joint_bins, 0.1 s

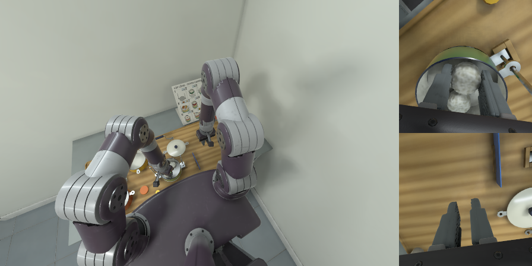R joints 10 21 36 115 1 8 -9, 337 -238 160, 0 0 -100, 4 100 0, 18. L joints -33 34 47 101 -7 -2 -7, 291 38 69, -1 0 -100, 73 68 -1, 40. Torso joints 820. Base. Camera 4 -32 882, 47 -24 -85, -45 -89 0

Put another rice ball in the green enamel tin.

128 128 126 129 128 129 128 50 127 128 135 121 137 128 119 104 127 128 128 128
